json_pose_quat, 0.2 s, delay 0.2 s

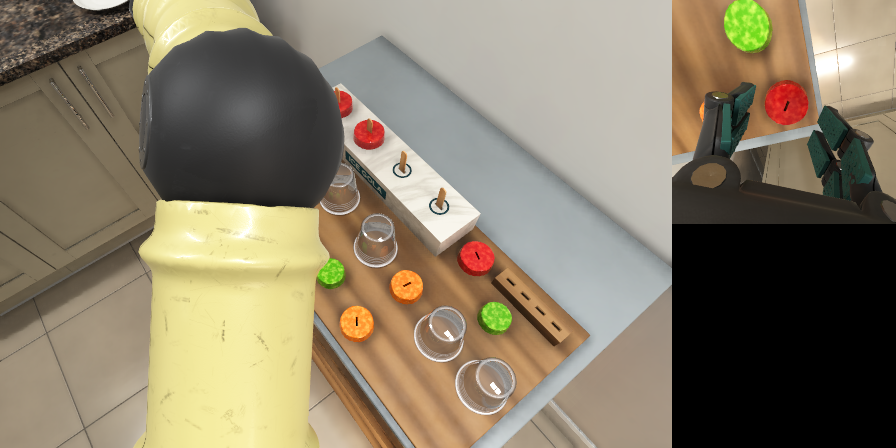R 769 264 959, 0 -1 -100, -49 87 -1, 69. Camera 360 -203 1566, 44 23 -87, 41 -91 -3
{"arm": {"position": [0.769, 0.264, 0.959], "rotation": [0.001, -0.254, 0.967, -0.005], "gripper": 0.069}}

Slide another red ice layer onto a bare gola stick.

{"arm": {"position": [0.768, 0.266, 0.941], "rotation": [0.000, -0.229, 0.974, -0.001]}}
